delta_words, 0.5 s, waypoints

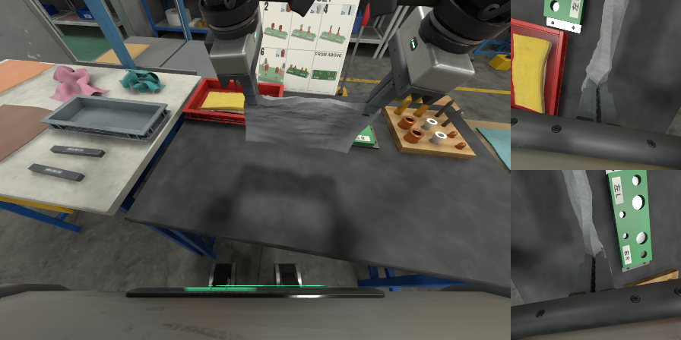R 207 187 272, -10 96 26, 16 -24 96, 2. L -5 188 305, 17 96 22, -16 25 -96, 2. Base. Head 0 55. Camera 1204, 0 82 57, 100 0 0

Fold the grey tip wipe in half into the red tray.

R left 67 up 1 away 37 tipaway 5 tipright 1 close 1 L left 66 up 1 away 37 tipaway 5 tipright 1 close 1 B500500500
